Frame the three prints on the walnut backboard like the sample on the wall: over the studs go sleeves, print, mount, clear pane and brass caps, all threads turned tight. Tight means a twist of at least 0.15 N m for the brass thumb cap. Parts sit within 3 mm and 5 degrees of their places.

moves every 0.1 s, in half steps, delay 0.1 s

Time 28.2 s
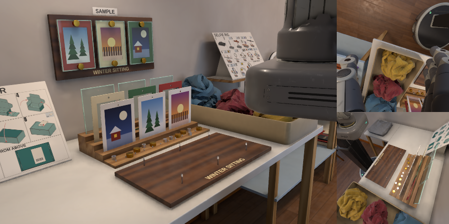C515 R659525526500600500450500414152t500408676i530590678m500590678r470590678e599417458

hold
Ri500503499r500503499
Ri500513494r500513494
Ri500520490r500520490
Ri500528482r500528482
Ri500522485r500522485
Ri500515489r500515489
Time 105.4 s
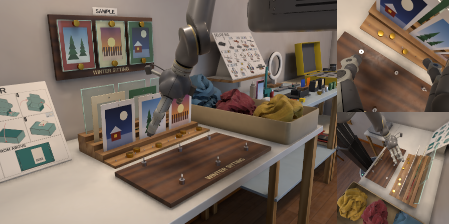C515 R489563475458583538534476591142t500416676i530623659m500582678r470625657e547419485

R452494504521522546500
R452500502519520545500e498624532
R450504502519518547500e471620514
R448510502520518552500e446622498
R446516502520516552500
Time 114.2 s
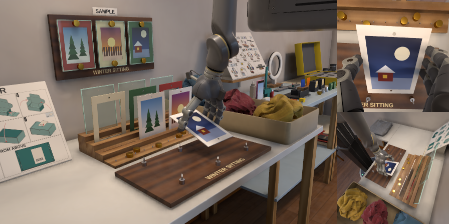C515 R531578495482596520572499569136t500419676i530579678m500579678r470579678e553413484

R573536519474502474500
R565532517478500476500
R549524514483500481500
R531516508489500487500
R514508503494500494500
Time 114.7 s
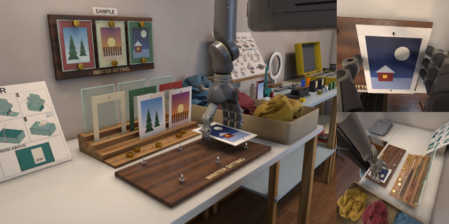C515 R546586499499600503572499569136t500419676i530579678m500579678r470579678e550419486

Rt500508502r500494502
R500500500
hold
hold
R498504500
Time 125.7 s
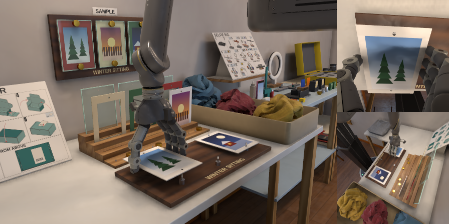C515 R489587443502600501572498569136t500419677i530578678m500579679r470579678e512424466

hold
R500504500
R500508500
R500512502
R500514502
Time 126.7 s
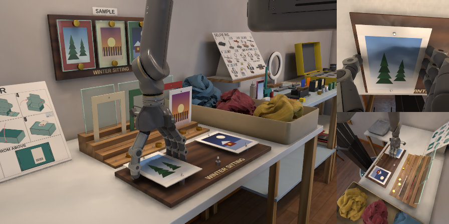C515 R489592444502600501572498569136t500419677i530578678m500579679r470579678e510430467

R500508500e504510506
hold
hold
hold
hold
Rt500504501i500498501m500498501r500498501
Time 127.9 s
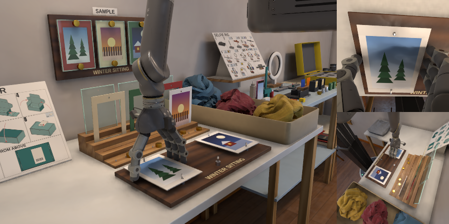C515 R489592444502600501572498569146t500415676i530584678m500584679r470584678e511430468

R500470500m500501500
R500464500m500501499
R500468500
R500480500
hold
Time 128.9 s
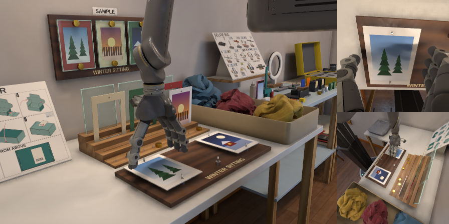C515 R490582448497600506572498569147t500414677i530585679m500584678r470585679e515421467

R524474556517500517500t500501500i500499500m500499500r500499500e578496556
R527468568522500522500t500500499i500499499m500499499r500499499e594498561
R530464580526500526500t500501500i500500499m500501500r500500499e608502562
R534462587528500528500t500504501i500498500m500498500r500498500e618508559
R535462591530500530500t500499500i500499500m500499500r500499500e623514551
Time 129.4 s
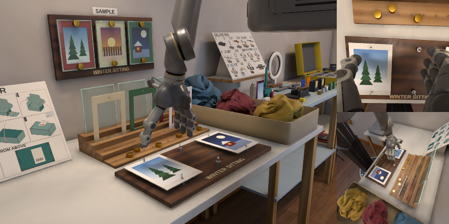C515 R497574467478594525572499569144t500416676i530583678m500583678r470583678e542420483

R535464591532500530500t500503501i500498501m500497501r500498501e623522545
R535466591532500530500t500500499i500499500m500500501r500499500e627530539
R535470591530500530500t500503501i500497501m500498501r500498501
R539476595532500530500t500506502i500496501m500497501r500496501
R539482597534500531500t500499499i500501500m500500499r500500499
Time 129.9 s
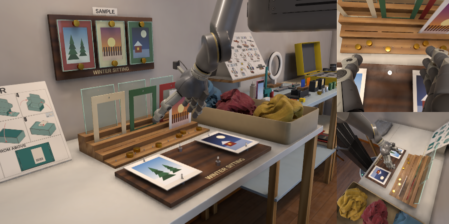C515 R506564494453573549572500569138t500419677i530580679m500580679r470581679e575428492

R539490599532500532500r500501499
R539500599532500532500
R539510597534500531500e607598494
R539522595534500531500e587606490
R535534593532500530500
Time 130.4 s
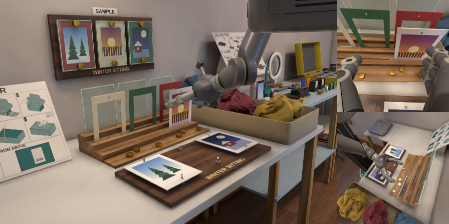C515 R515563521436538566572501569141t500417676i530581679m500581678r470581678e603450492

R522540584530498528500
R507544569528500524500
R496538550523502520500
R490528529517502515500
R491518513509500509500
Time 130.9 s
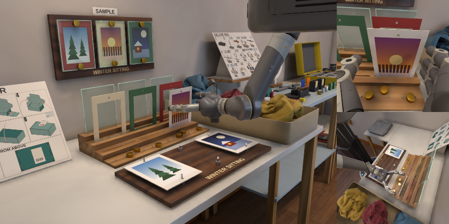C515 R516572538430507571571501570141t500417676i530581679m500581678r470581678e607478489

R496510504
hold
R500502500500502498500
R500500500
hold
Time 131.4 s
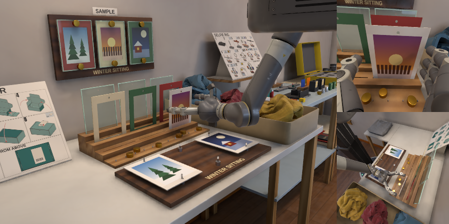C515 R516573538430506571572500570141t500417676i530581679m500581678r470581678e607480488

R500500502
R496500506
R491500511
R487502515
R485502517
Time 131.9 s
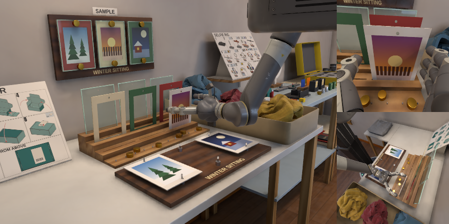C515 R514573541430506572572500570141t500417676i530581679m500581678r470581678e605480489

R485502519
R487500517
R489500513500500500500
R493500512
R495500510
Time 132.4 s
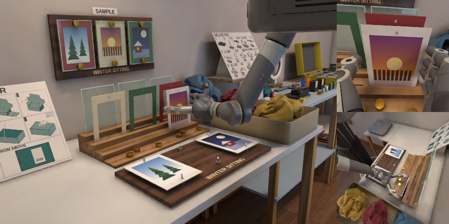C515 R511573545430506572572500570142t500417676i530582678m500581678r470581678e602481490

R495500508
R498500506
R498500504
hold
hold
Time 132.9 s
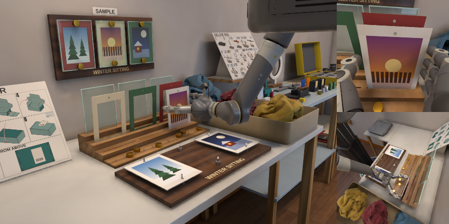C515 R510574547430506572572500570142t500417676i530582678m500582678r470582678e601481490

hold
R500500500t500506500i500496500m500495500r500494500
hold
Ri500496500m500495500r500499500
Rt500500501i500501500m500499501r500499501
Rt500504502i500499500m500498501r500497501
Rt500507503i500497501m500496502r500494502
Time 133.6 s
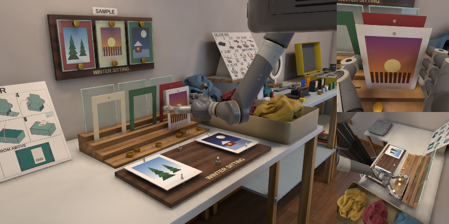C515 R510574547430506572572500570137t500419676i530579678m500579678r470579678e601481490

R500498500t500509502i500496501m500495501
R500494500t500509502i500496501m500495501
R500484502r500495501
R500468502
R502454498
R511448489496500496500
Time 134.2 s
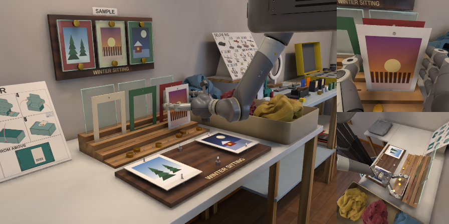C515 R510568547430506572572500570136t500419676i530579678m500579678r470579678e603475491

R522452476489500489500
R535464456481500483500
R536478442478500478500e504392502
R523488437476498476500e484398503
R507498436474498474500e472408502
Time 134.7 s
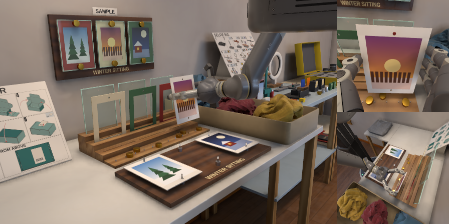C515 R518559534434530568572500570136t500419676i530579678m500579678r470579678e606448491

R499506436472500474500
R499510436472500472500
R497516436472500472500
R497520436472500474500
R497522436472500474500
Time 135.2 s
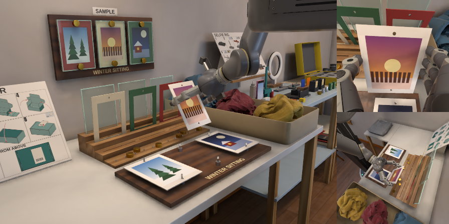C515 R519562518444559558572500570136t500419676i530579678m500579678r470579678e592429491

R495524435472502472500
R495528435472500472500
R495530437472500472500
R495530437472500472500
R495532437472500472500
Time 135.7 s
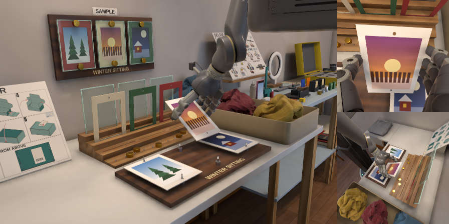C515 R519570499463584540572499569136t500419676i530579678m500579678r470579678e569417488

R495536437472502472500
R492536439472502474500
R494536439472500474500
R494536441474500474500
R494536443476500474500
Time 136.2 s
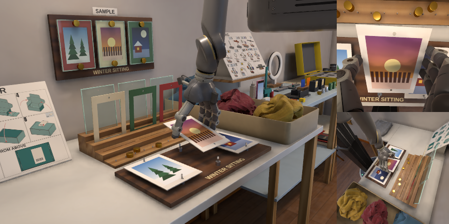C515 R519580482486598516572499569136t500419676i530579678m500579678r470579678e540416480

R494532451480500476500
R495522466485500483500
R495514480491500489500
R499506492494498496500
hold
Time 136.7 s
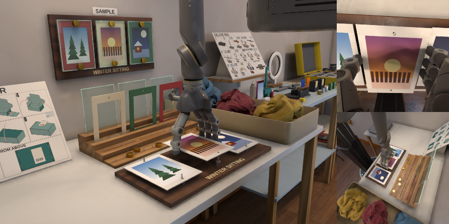C515 R518586471501600501572498569136t500419676i530579678m500579678r470579678e521419471

hold
hold
R500504500
R500510500498500500500
R500514502
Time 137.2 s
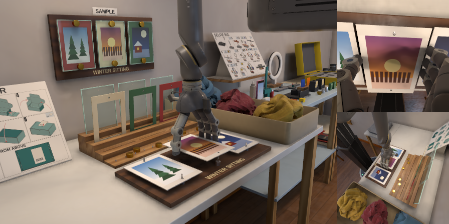C515 R518587471501600501572499569136t500419676i530579678m500579678r470579678e521420471

R498516502498502500500
R498514502
R500512500
R500512498
R500510500
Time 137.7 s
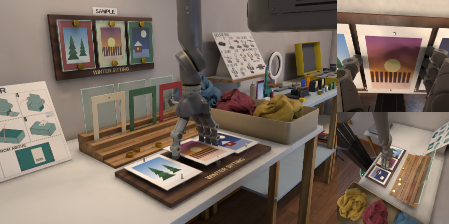C515 R518591471502600499573499569136t500419676i530579678m500579678r470579678e520424473

hold
hold
hold
Rt500504501i500498501m500497501r500498501
R500498500t500499500i500500501m500500501r500500501
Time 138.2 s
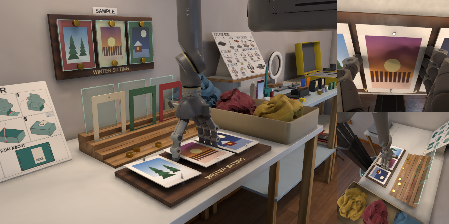C515 R518592471501600499573499569136t500419676i530579678m500579678r470579678e521424473

Rt500498500i500502500m500502500r500502500
R500498500t500497500i500503500m500503500r500502500
R500496500t500496500i500504500m500504500r500504500
R500492498t500494500i500505500m500505500r500505500
R500482498t500493499
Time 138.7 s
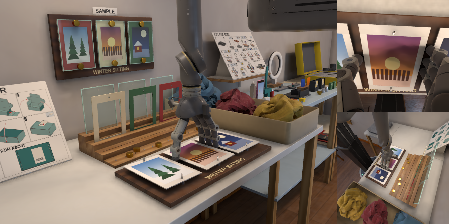C515 R518591471501600499573499569141t500418677i530582679m500582679r470583679e521423473

R500470500t500492498i500505499m500504499r500503499
R500464500t500490497i500505498m500504499r500504499
R500466500t500490497i500506498m500504499
R500480498t500494498i500502499m500501500r500501500
Rt500501500i500499500
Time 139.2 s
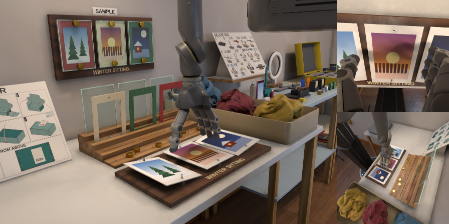C515 R518583471501600499573499569152t500409675i530588678m500587678r470587678e521415469

Rm500499500r500499500
hold
hold
hold
hold
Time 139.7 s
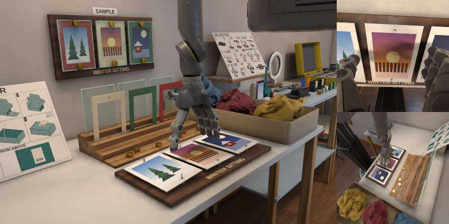C515 R518583471501600499573499569151t500412676i530586678m500586678r470586678e521415469

hold
hold
R490492503506500504500t500502500i500499500
R475484506511500511500t500504502i500498501m500498501r500498501
R459474509519498519500t500503500i500497500m500497500r500497500
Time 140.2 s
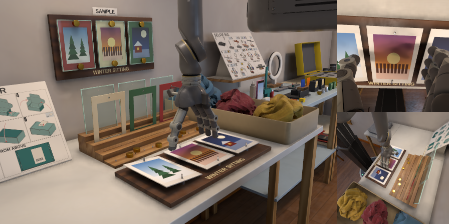C515 R515581472498600504573499569149t500413676i530585678m500585678r470585678e524414470

R445464512528498526500t500502500i500499500m500499500r500499500
R435456515532500530500t500504501i500498500m500499500r500498500
R427452517534500535500t500499500i500501500m500501500r500501500e544504525
R425454517535500537500t500502501i500498500m500498500r500498500e526518524
R425456515535500537500t500500499i500499500e512532523
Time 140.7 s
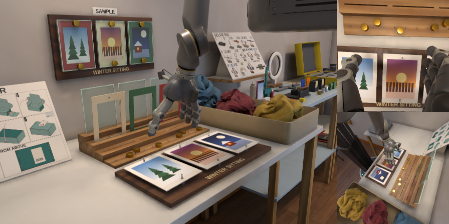C515 R496570477470590532572499569145t500415677i530583678m500583679r470583678e536413477

R425460515536500535500t500501500m500499500r500499500e498546522
R425464517536498535500t500500499m500500499
R424470519537498537500t500501500i500499500m500499500r500499500
R424476519537500537500t500499500i500501500m500501500r500501500
R425488517536500535500t500500499i500500499m500500499r500500499
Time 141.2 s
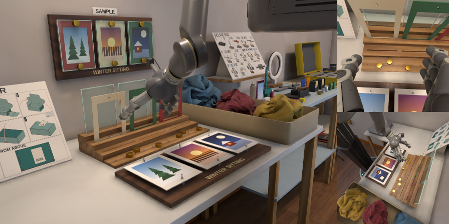C515 R475559482445560557572500570142t500417676i530581678m500582678r470581679e533429482

R425502517536500535500m500500499
R426520519538500535500m500499500
R430534521536500535500
R440542522532498532500
R452542523528498526500
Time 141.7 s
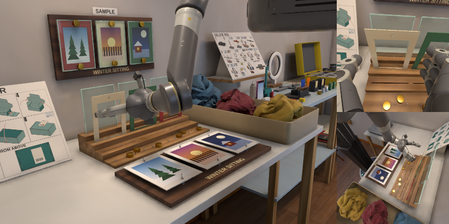C515 R455564488432520570572500570141t500417675i530581678m500581678r470582678e527465483

R471532518521500520500
R485520511511500511500
R496510506506498504500
hold
R500502500
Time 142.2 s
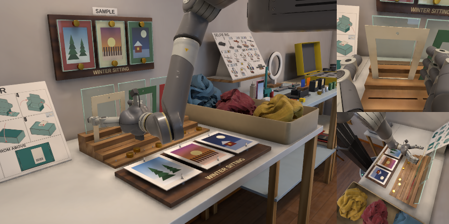C515 R450568491430505571571499570141t500417675i530581678m500581678r470582678e527478481

hold
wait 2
R498500504
R493500508
R487500511
R483502515
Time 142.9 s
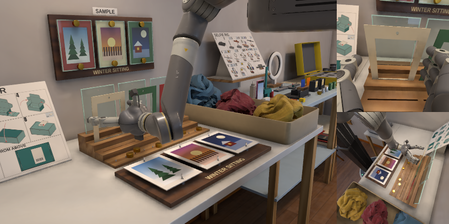C515 R448568493430505571571499570141t500417675i530581678m500581678r470582678e526477480

R483502519e486494493
R485500519e484490493
R489500515
R493502512
R495502512
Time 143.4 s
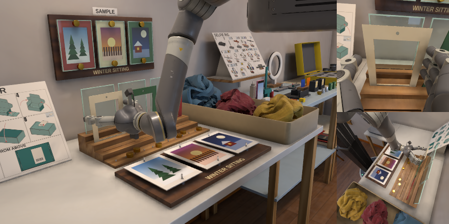C515 R445569497430505571571500570141t500417675i530581678m500581678r470582678e523476479

R497500510
R498500506i500500501r500500501
R498500504
hold
R500500502
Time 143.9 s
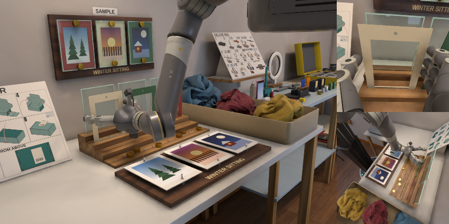C515 R444569499430505571571499570142t500417675i530582678m500582678r470582678e522475479

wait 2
Rt500504501i500496500m500496500r500497500
Rt500505501m500495500r500496500
Ri500496500m500495500
Rt500499500i500501500m500501500r500500499
Rt500502501i500499500m500498501r500499500
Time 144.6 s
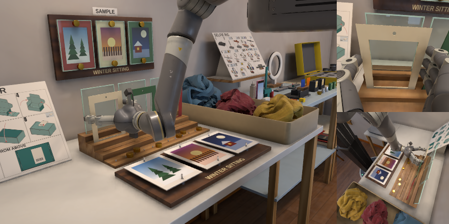C515 R444569499430505571571499570137t500419676i530579678m500579678r470579678e522475479

Rt500506502i500497501m500496501r500498501
Rt500509502i500495501m500494501r500496501
R500496500500502502500m500495501
R500488500t500508502i500495501m500495501r500496501
R498474500500500500500
R498460500r500496501
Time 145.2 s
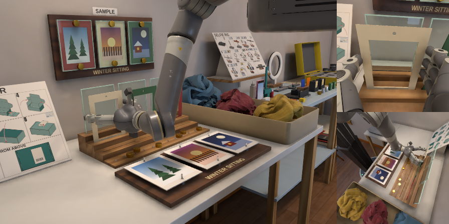C515 R444567499430505572572500570136t500419676i530578678m500578678r470579678e523473479

R506450494496500498500i500496501
R517450483490500493500e505428512
R536460469483502485500e507420511
R551478456480502478500
R559498460476500476500
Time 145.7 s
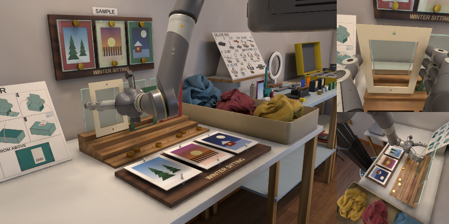C515 R450555494431518571572500570136t500419676i530578678m500578678r470578678e526454483

R562514470474500474500
R564522479472500474500
R564524481472502474500
R564522481474502472500
R562520480474500472500
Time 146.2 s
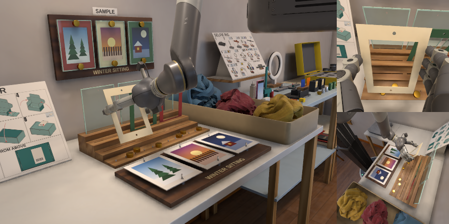C515 R468560486440551562572500569136t500419676i530578678m500578678r470578678e530435483

R561522482472500474500
R561524482472502474500
R561526482472500472500
R561526482472500472500
R561528482472500472500
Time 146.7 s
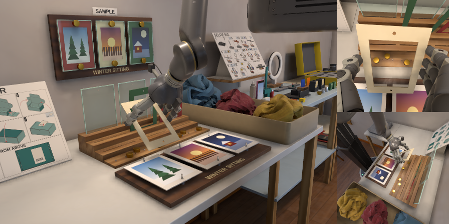C515 R485568481457578546572499569136t500419676i530578678m500578678r470578678e534421480

R561532484472500472500
R559534484472502472500
R559536484472502472500
R559536484472500474500
R557536486474500474500
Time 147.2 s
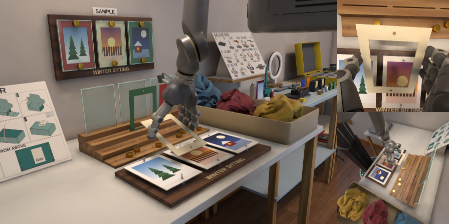C515 R503577475480595523573499569136t500419676i530578678m500578678r470578678e532415477

R555536486474500474500
R549534486476500476500
R539524489483500481500
R527516494489500487500
R512508499
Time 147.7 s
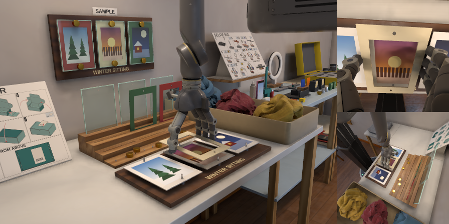C515 R517586471499600503572498569136t500419676i530578678m500578678r470578678e522418471

R504502500498500498500
R500500500500500498500
hold
hold
R502506502498500500500
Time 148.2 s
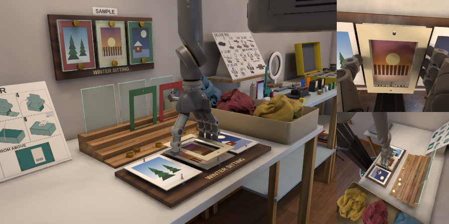C515 R518586471502600501572498569136t500419676i530578678m500578678r470578678e521419470

R502510502498500502500
R500512502498500502500
R500514502498500502500
R500516500
R500514500
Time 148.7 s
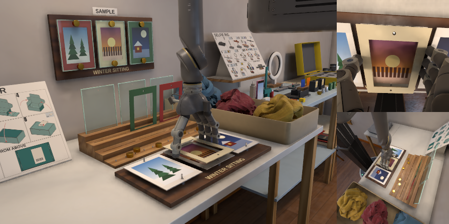C515 R518590471500600499572500569136t500419676i530578678m500578678r470578678e522422474

R500512500
R500508500
R500504500
hold
hold
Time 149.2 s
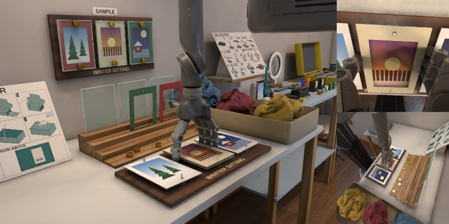C515 R518592471500600499572500569136t500419676i530578678m500578678r470578678e522424474

Rt500507501r500495501
Rt500503501i500498501m500498501r500498501
R500498500t500499500i500501500m500501500r500501500
Rt500498500i500502500m500502500r500502500
R500498500t500497500i500503500m500503500r500503500
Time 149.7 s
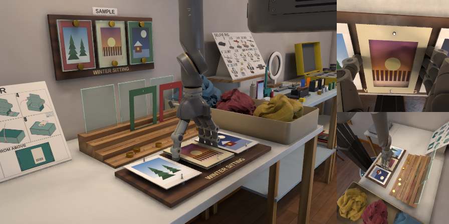C515 R518592471500600500572500569138t500418676i530579678m500579678r470579678e522424474

R500496500t500496500i500504500m500504500r500504500
R500492500t500494500i500505500m500505500r500505500
R500482498t500493499
R500470500t500491498i500505499m500504500r500504499
R500464500t500490497m500505499r500505499
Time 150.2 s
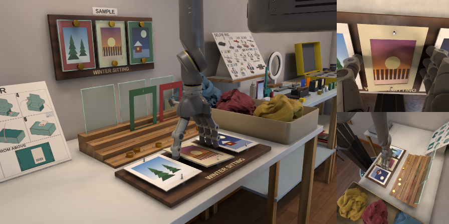C515 R518589471500600500572500569141t500418678i530583679m500583679r470583679e523420473

R500466500t500490496i500505498
R500480498t500494497i500502499m500502499r500502499
Rt500501500i500499500m500499500r500499500
hold
Rt500503501
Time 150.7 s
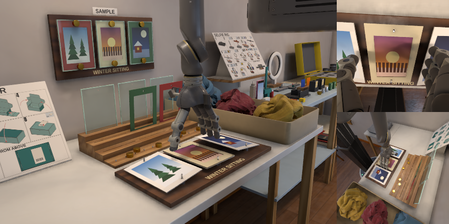C515 R518583471500600500572500569152t500410675i530586678m500586678r470586678e523415470

hold
hold
hold
hold
R498498502t500501500i500499500m500499500r500499500
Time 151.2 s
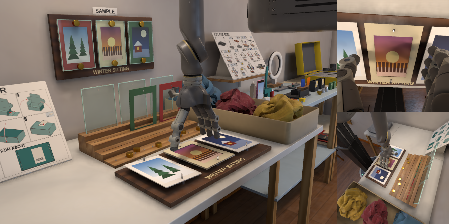C515 R518583471500600499572500569150t500412676i530586678m500586678r470586678e523415470

R493492508504500504500
R487484515511500511500t500505502i500497501m500497501r500498501
R480474527521500520500t500501500i500499500m500499500r500499500
R471462540526500526500t500504502i500498501m500498501r500498501
R466454548532500530500t500506502i500497501m500497501r500497501
